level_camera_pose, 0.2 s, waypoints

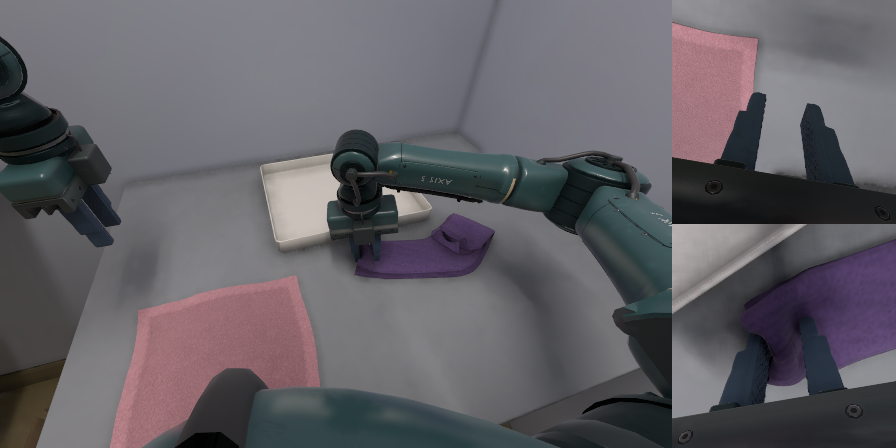R 58 427 354, 15 99 0, 99 -15 -1, 25. L -314 284 282, 1 100 1, -25 -1 97, 29. Base. Head -17 45. Camera 1263, 0 70 71, 100 0 0
R514607338515599500599485499025 L421571320501600501475499597029 B500500500 E500500

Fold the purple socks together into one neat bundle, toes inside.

R516608338518598500598482499007 L422571321501600501475499597029
